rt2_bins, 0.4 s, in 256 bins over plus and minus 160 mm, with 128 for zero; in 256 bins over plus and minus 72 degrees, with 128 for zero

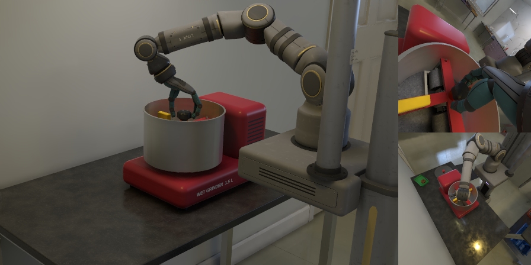R 454 101 230, -1 0 -100, -72 -69 1, 45, tips 13 11 105, 20 68 106, 6 68 106. Base. Camera -679 1227 731, 65 -69 -33, -72 -70 4

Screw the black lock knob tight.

0 128 128 129 128 128 132 113 128 128 128 128 128 128 128 128 128 128 128 128
